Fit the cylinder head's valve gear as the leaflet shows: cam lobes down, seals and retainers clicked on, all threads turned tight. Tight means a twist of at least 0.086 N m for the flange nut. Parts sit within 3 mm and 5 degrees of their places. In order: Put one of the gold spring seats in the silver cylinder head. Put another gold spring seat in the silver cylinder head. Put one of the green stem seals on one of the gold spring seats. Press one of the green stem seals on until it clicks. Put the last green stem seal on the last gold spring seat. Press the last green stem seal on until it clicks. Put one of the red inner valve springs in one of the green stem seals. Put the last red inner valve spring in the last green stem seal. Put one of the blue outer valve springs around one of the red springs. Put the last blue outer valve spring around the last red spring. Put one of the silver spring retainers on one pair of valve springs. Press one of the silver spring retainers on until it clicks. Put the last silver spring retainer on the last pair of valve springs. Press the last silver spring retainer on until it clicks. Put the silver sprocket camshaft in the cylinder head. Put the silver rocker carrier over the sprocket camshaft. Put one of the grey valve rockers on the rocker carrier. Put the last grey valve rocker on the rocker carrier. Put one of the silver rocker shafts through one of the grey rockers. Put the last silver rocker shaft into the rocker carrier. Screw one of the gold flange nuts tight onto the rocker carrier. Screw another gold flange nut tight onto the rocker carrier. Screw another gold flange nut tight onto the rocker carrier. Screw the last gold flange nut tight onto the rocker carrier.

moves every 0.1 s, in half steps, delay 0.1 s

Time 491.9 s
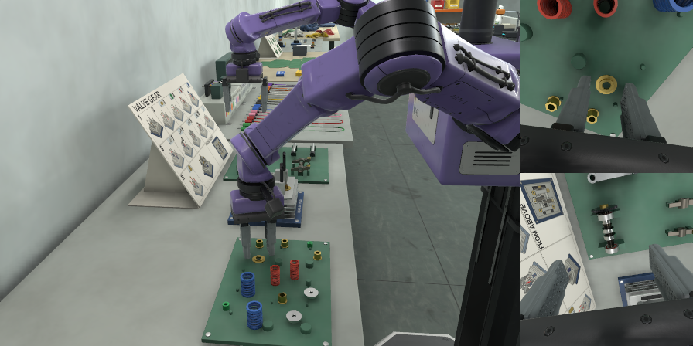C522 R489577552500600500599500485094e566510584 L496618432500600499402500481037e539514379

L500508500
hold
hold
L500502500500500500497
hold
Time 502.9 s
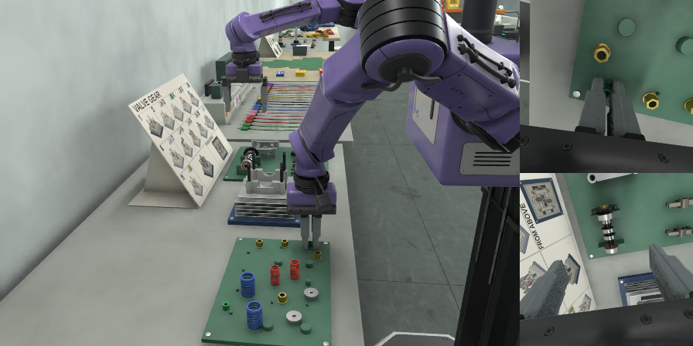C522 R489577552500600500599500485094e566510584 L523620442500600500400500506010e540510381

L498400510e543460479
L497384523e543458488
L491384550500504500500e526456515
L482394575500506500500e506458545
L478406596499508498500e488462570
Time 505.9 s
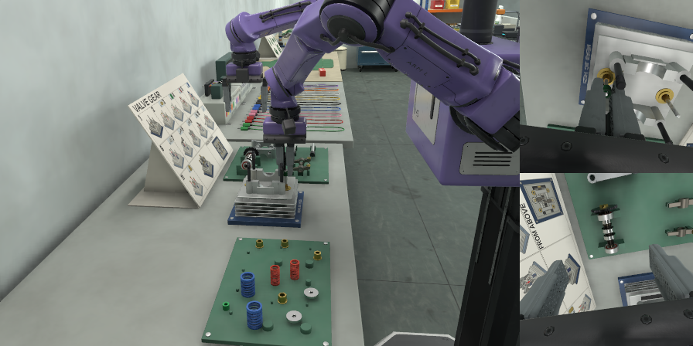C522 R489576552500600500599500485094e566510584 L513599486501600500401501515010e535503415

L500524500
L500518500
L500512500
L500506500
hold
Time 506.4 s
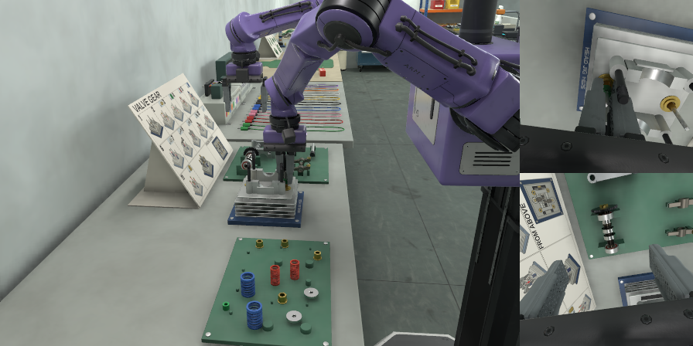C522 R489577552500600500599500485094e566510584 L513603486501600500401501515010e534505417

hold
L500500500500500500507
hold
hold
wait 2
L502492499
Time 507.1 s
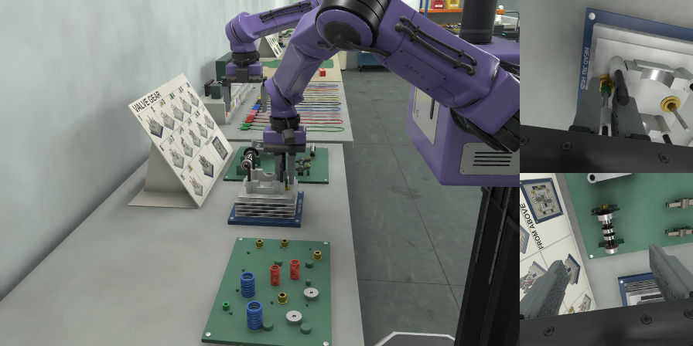C522 R489577552500600500599500485094e566510584 L513603486501600500401501515017e534505417

L502484499
L500484500
L500490500
hold
hold
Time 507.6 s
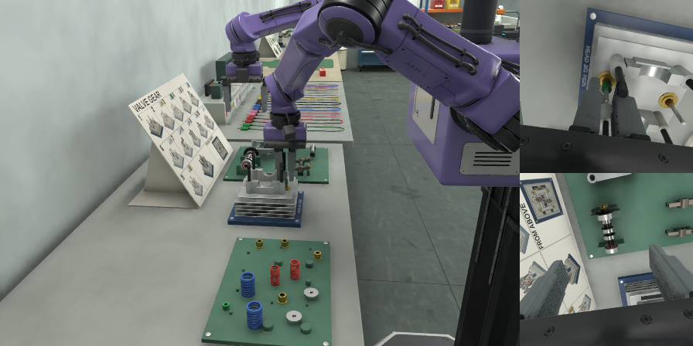C522 R489576552500600500599500485094e566510584 L513601486501600500401501515017e535504416

hold
L500498500500500500491
hold
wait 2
L499502498
L501506497
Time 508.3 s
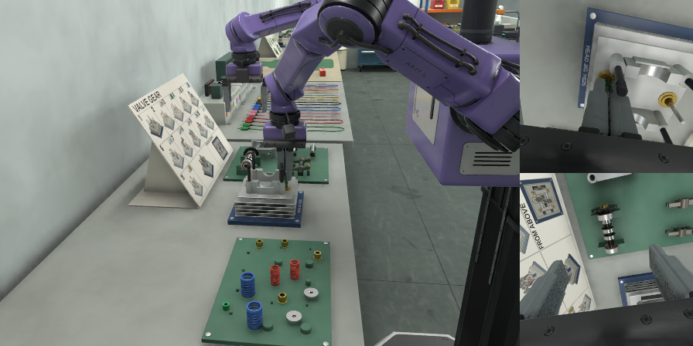C522 R489577552500600500599500485094e566510584 L513601486501600500401501515006e535504416

L502508499
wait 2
L500502500
hold
L500504500
L500510500
L500514500
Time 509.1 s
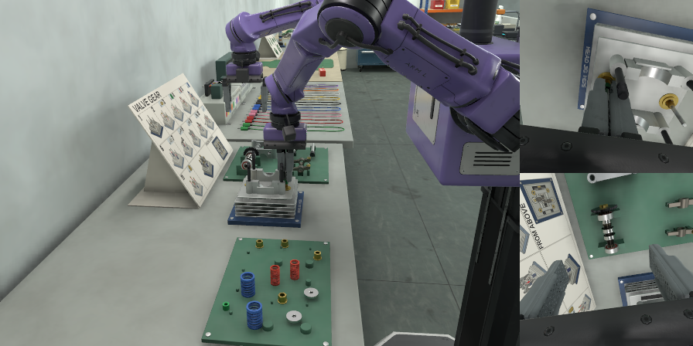C522 R489576552500600500599500485094e566510584 L513601485500600500401501515006e534504417

L500520500e492512501
L500524500e492514501
L500528500e493514503
L500528500e493514505
hold
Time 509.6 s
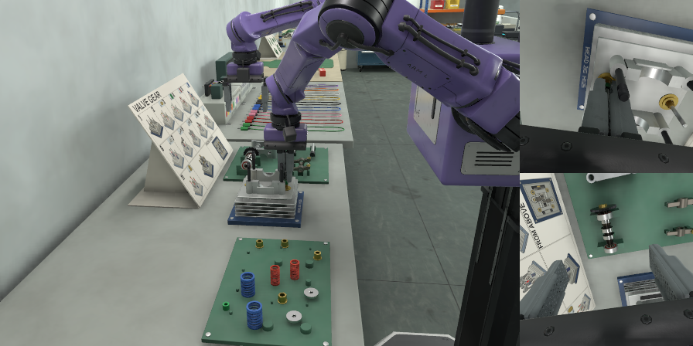C522 R489576552500600500599500486094e566510584 L513602485500600500401500515006e534505416

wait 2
L500510500
L500496500
L500494500
L500494500500500500512
L502504499
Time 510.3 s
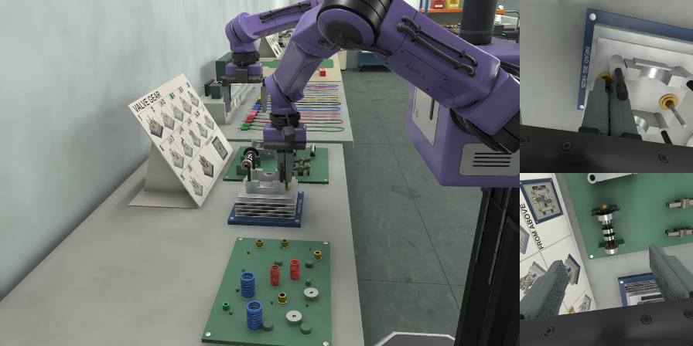C522 R489577553500600500599500485094e566510584 L513601486501600499401501515006e534505416

L502514499
hold
hold
hold
L500500500
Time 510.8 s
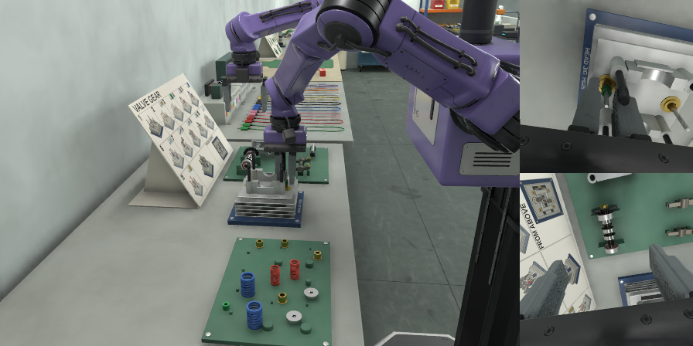C522 R489576552500600500599500485094e566510584 L513603485500600499401501515018e534505417

hold
L500500500500500500489
hold
hold
hold
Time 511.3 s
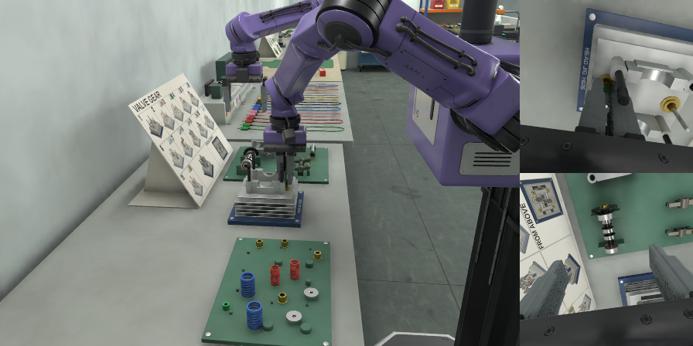C522 R489576552500600500599500485094e566510584 L513603485500600499401501515010e534505417

hold
hold
L500498500
L500496500
hold
hold
L500496500500500500507
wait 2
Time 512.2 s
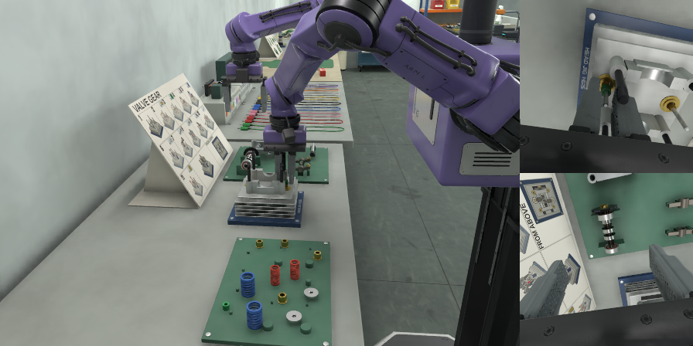C522 R489576552500600500599500485094e566510584 L513603486501600499401501515017e534505417

hold
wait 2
L500470500
L500436500
L499402498e526462474
L500392494e528462469
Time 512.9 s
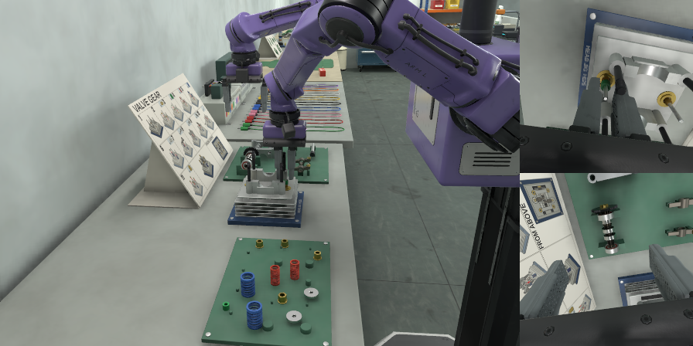C522 R489577552500600500599500485094e566510584 L513598486501600499401501515017e535503416

L494408474e525470457
L484438452500500500500e520482446
L472478418e513496429
L464506394500500500507e510510415
L460524380e509520407
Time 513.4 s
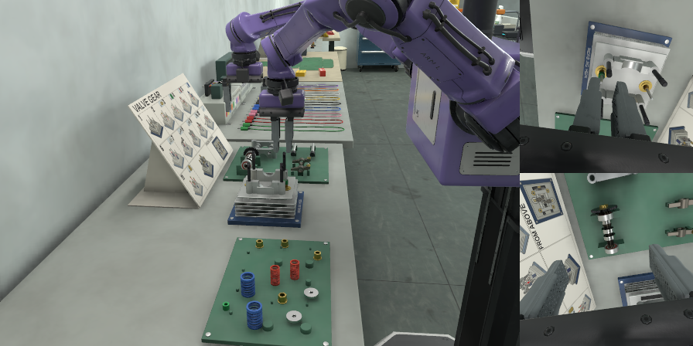C522 R489577553500600500599500485094e566510584 L510581478500600500401500515017e540497405

L460534376e510528407
L461540377e513532412
L461542377e514536416
L459544378e517538421
L459544378e518542425
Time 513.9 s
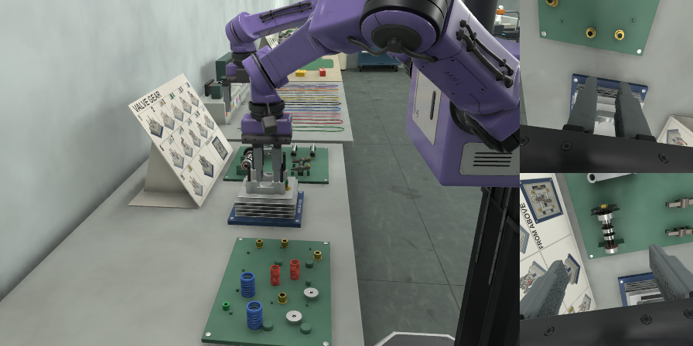C522 R489576552500600500599500485094e566510584 L501588451500600500401500515024e543503385

L459544378e521544430
L459544378e523544436
L459544378e525544442
L459542378e525546446
L459542378
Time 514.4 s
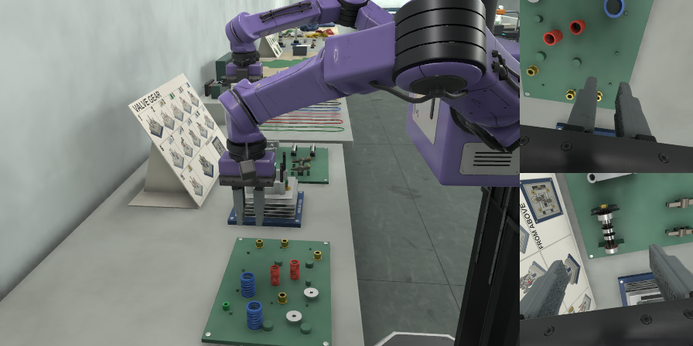C522 R489577552500600500599500485094e566510584 L492598424500600500401500515024e548513369

L460542380
L465540391
L470532408
L482520442
L491508473
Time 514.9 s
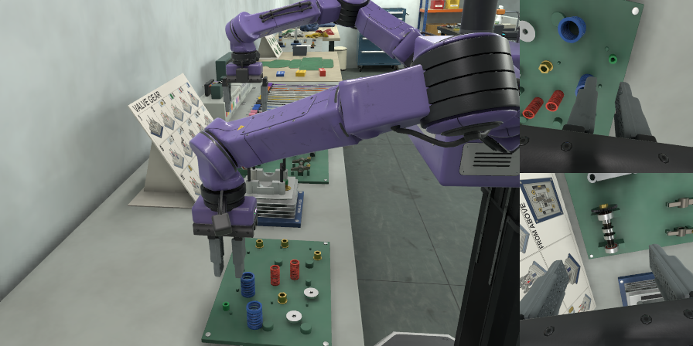C522 R489576552500600500599500485094e566510584 L484607399501600500401501515024e552522361

hold
hold
L500500500
L500502500500494500500
L498512501500472500500e496502502
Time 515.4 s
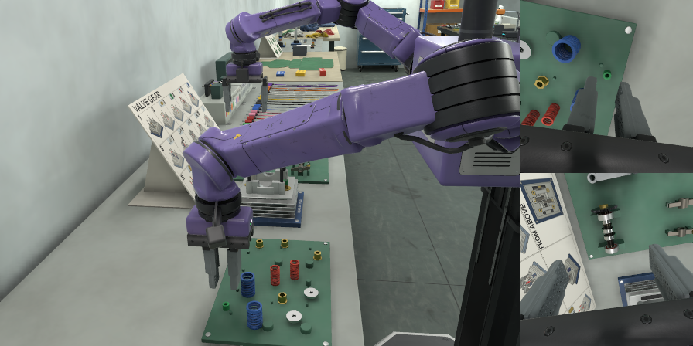C522 R489577552500600500599500485094e566510584 L482608396500600500401500515024e552522360

L497522503500446500500e491498508
L498530505500426500500e486496513
L498532505500420500500e485494515
L498532505500424500500e485496515
L499534503500434500500
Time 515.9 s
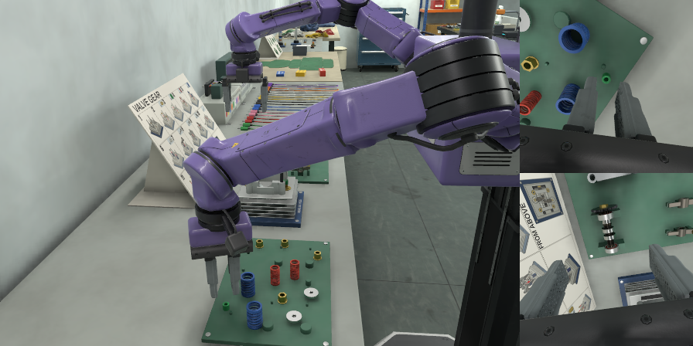C522 R489576552500600500599500485094e566510584 L482612397500600500403500476024e550522362

L499534503500456500500
L500532500
L500522500
hold
hold
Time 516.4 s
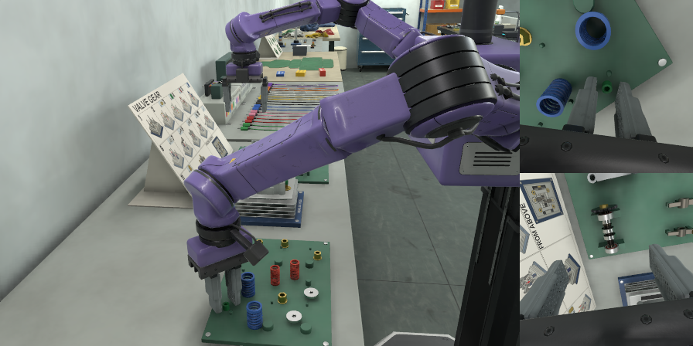C522 R489577552500600500599500485094e566510584 L482619397500600500415500447024e547522365

hold
L500500500500500500483
hold
hold
hold
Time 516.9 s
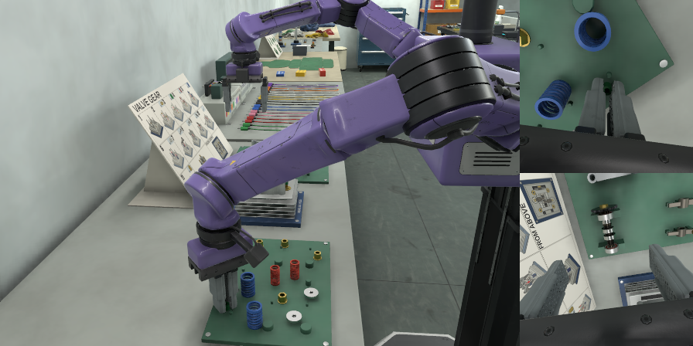C522 R489576552500600500599500485094e566510584 L482620397500600500415500447010e547523365

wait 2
L500470500
L501438502
L502410514501502502500
L505402533500506500500e520460502
L506414565500514500500e503464518
L507434595499520498500e486466534
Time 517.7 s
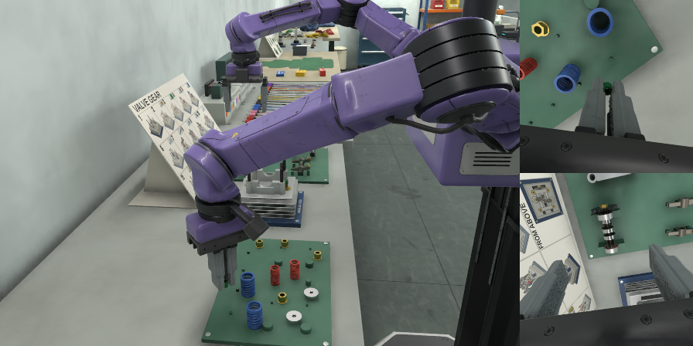C522 R489576552500600500599500485094e566510584 L482607399500600500414500448010e550517364

L511454617499526498500e473468548
L512462625500526500500e468468557
L514468626500526500500e467470562
L514468626500526500500e467474566
L513468629500528500500e467478570
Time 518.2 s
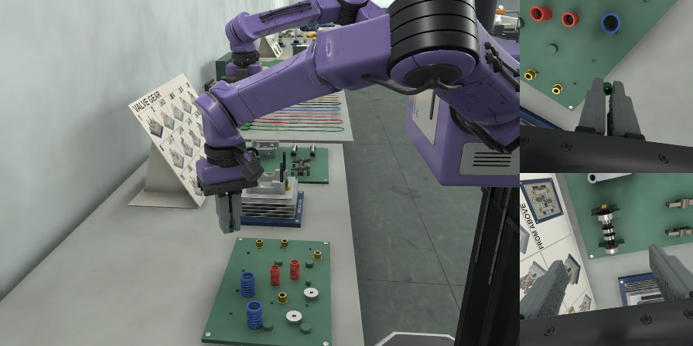C522 R489577552500600500599500485094e566510584 L484595423500600499407500464010e545510374

L513466627500528500500e468480574
L513466629502528499500e469484576
L513466629502526499500e473486579
L513468629502526499500e475490584
L513472627501526502500e476496588
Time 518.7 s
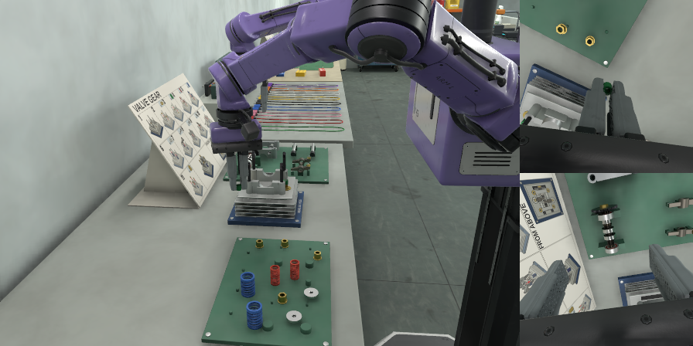C522 R489576552500600500599500485094e566510584 L487588452500600499401500484010e538505391

L511478630501526502500
L511484630503528501500
L513492627502526499500
L513500618502524499500
L510520591500518500500e487528571
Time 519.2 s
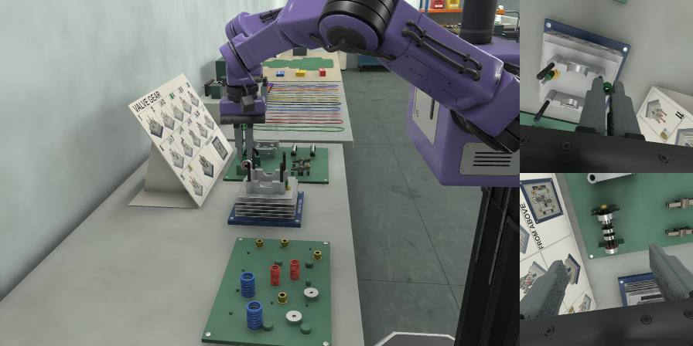C522 R489577552500600500599500485094e566510584 L490583480500600499400500505010e534506412

L506538560501512502500
L501552528
L499554509
L500540500
hold
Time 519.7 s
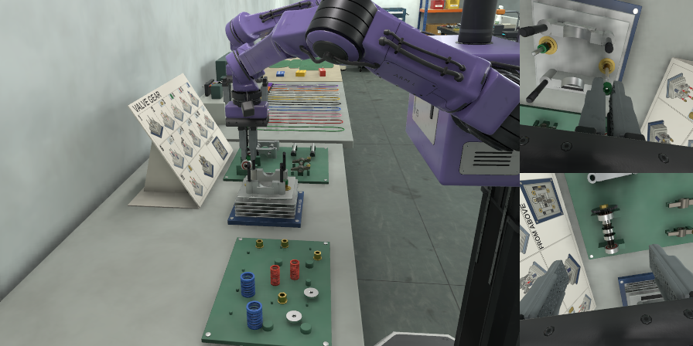C522 R489577552500600500599500485094e566510584 L491591493500600499401500514010e531512424

hold
hold
hold
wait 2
L500502500
L498506501
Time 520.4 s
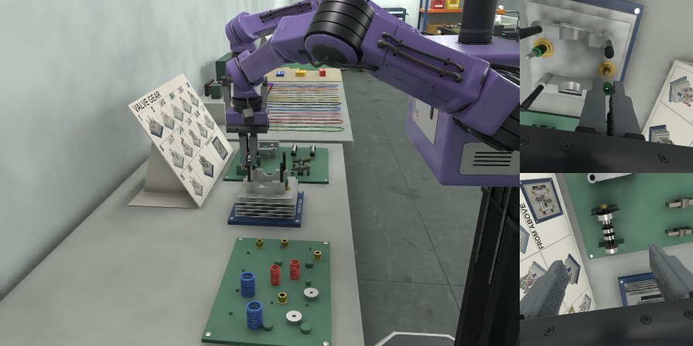C522 R489577552500600500599500485094e566510584 L491594493499600500401499514010e530512424

L498510501
L500512500
L500516500
L502520499
L500530500
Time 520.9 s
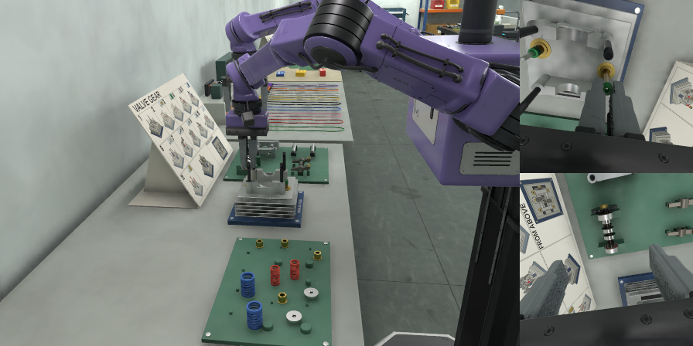C522 R489576552500600500599500485094e566510584 L491595493499600500401499514010e530513424

L500532500
L500528500
L500522500
L500518500
L500512500
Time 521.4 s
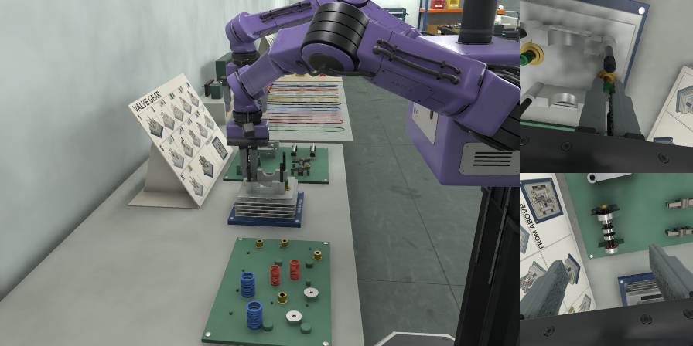C522 R489576552500600500599500485094e566510584 L491602493499600500401500514010e529516425

hold
hold
hold
L500500500500502500510
L500500500500502500507
hold
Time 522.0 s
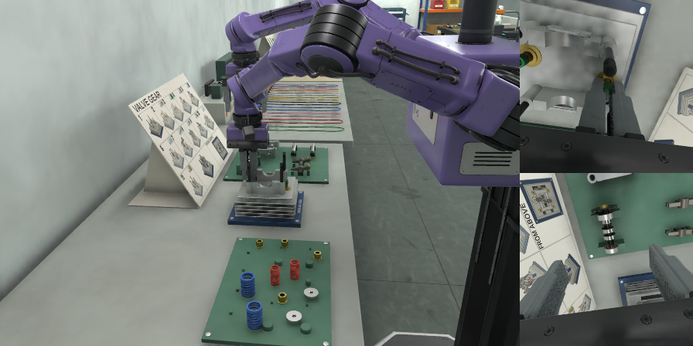C522 R489576552500600500599500485094e566510584 L491603493499600500401499514015e529516425

hold
hold
L500492500
L500484500
L500484496e501496491
L500488494e499500487
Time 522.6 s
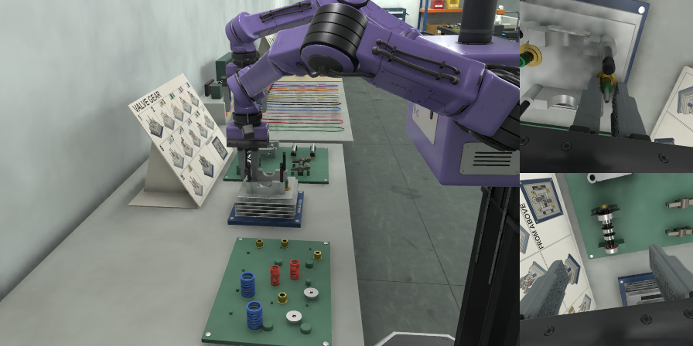C522 R489577552500600500599500485094e566510584 L491602493499600500401499515017e529516425

Le499502492
hold
hold
hold
L502500499500500500491
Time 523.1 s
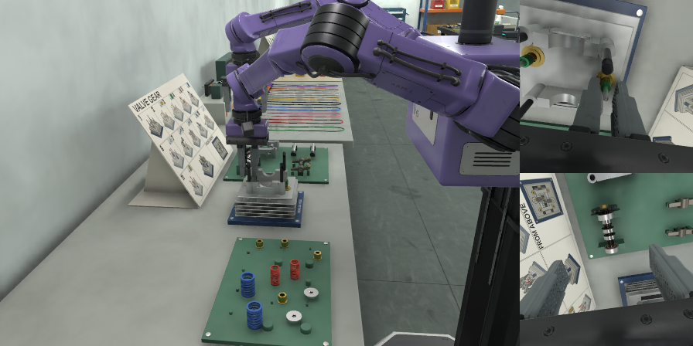C522 R489577552500600500599500485094e566510584 L491601493499600500401500514017e529516424

hold
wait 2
L500502500
L500506500
hold
L500504500
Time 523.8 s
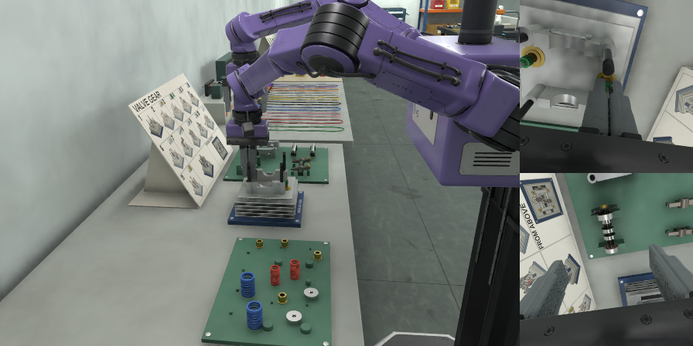C522 R489577552500600500599500485094e566510584 L491601493499600500401500514006e529516424

L500502500
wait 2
L500506500
L500512500
L500516500
L500522500
L500526500
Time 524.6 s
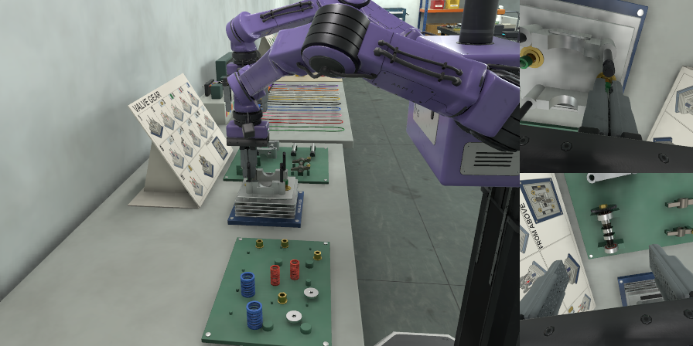C522 R489576552500600500599500485094e566510584 L491601493499600500401499514006e529516424

L500526500
hold
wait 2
L500510500
L500496500
L500494500
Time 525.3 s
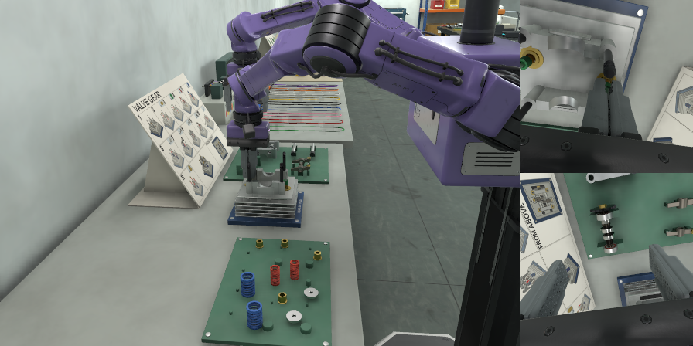C522 R489576552500600500599500485094e566510584 L491602493499600500401499514006e529516424

L500494500500500500512
L502502499
L502512499
L500516500
hold
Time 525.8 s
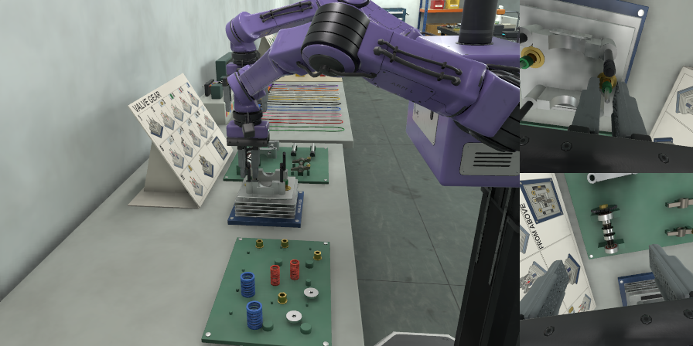C522 R489576552500600500599500485094e566510584 L491602493499600500401499515018e529516424

hold
hold
hold
L500500500500500500489
hold
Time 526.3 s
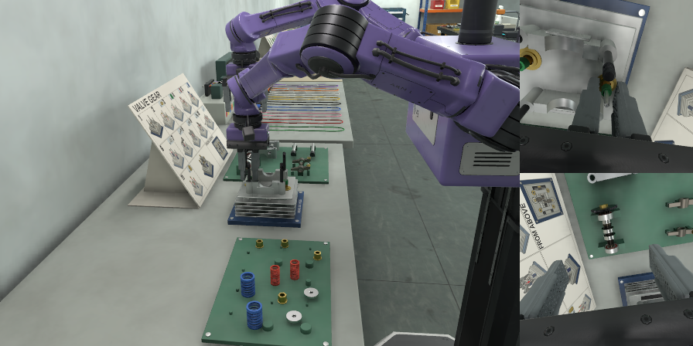C522 R489576552500600500599500485094e566510584 L491603493499600500401499514018e529517424

L500500500
hold
hold
hold
L500498500
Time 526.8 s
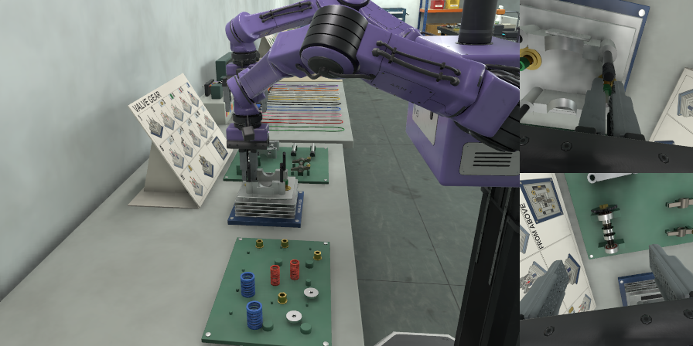C522 R489576552500600500599500485094e566510584 L491603493499600500401499514010e529517424

L500496500
hold
hold
L500496500500500500507
hold
hold
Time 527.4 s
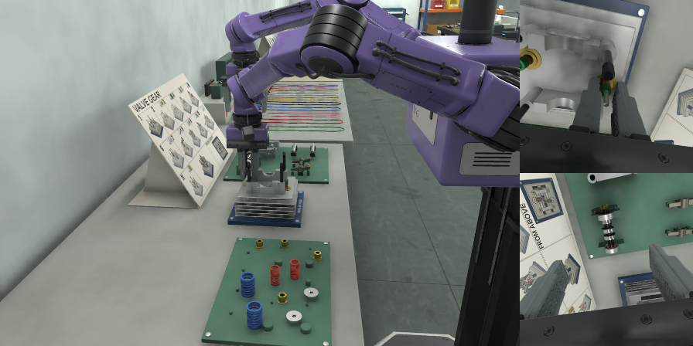C522 R489576552500600500599500485094e566510584 L491603493499600500401499514017e529517424

hold
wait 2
L502472499
L501442497
L500412496e514464481
L505406487
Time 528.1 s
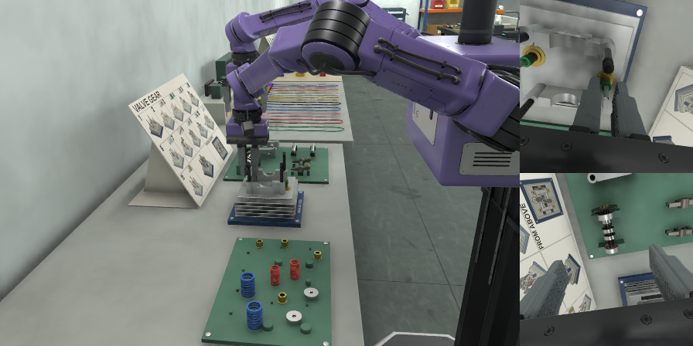C522 R489577552500600500599500485094e566510584 L491599493499600500401499514017e530514424

L511422465
L518450440
L527478410
L532498391499500498511e521478396
L536514380
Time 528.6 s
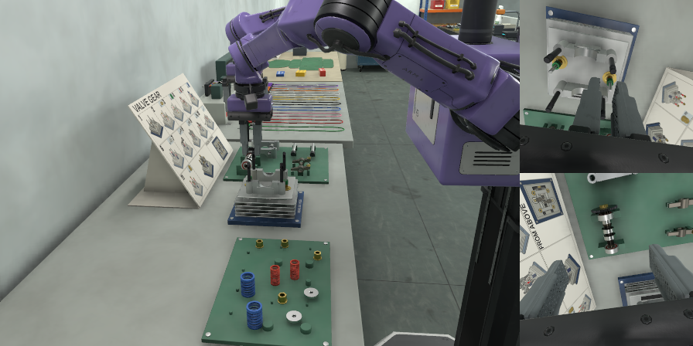C522 R489577553500600500599500485094e566510584 L494584483499600500401499514017e534505413

L536526380
L537536382
L536544385e533516397
L537550387
L535552387
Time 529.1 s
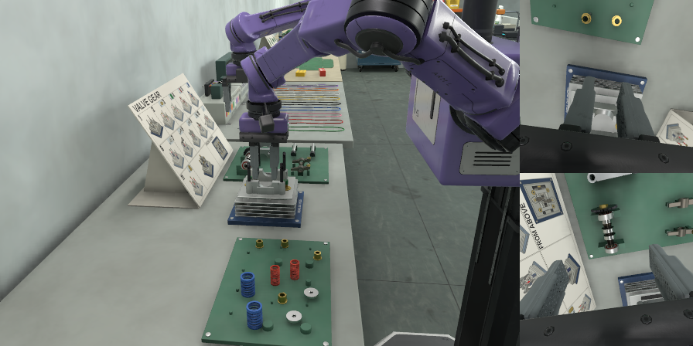C522 R489577552500600500599500485094e566510584 L501589458499600500401499514028e540504389

L535552387
L535552387e550540403
L537552387
L535552387
L531548400499500498500
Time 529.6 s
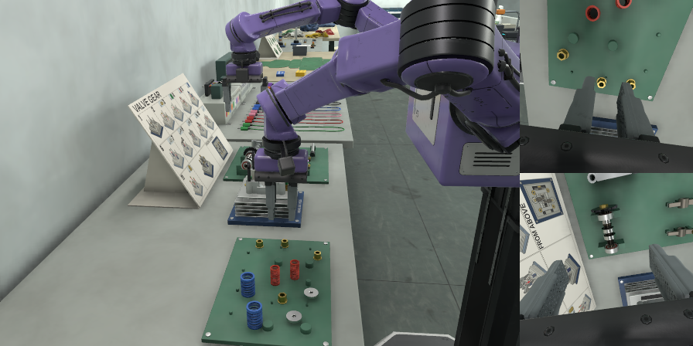C522 R489576552500600500599500485094e566510584 L509600433500600500401499514028e550512367

L527540419
L516526450
L508512477
hold
hold
